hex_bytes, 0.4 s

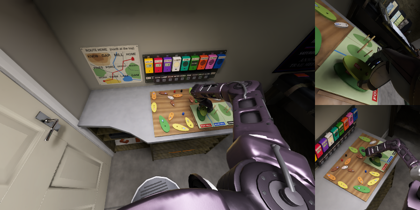R 326 590 459, 0 100 0, 100 0 -6, 44, tips 13 12 104, 18 68 105, 3 68 105, -10 66 102, -23 64 91. Base. Head -17 50. Camera 685, 0 77 64, 100 0 0

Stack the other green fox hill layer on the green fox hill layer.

8017FA832800800800A3B800800800800800800800800800800800800800800800800800800800800
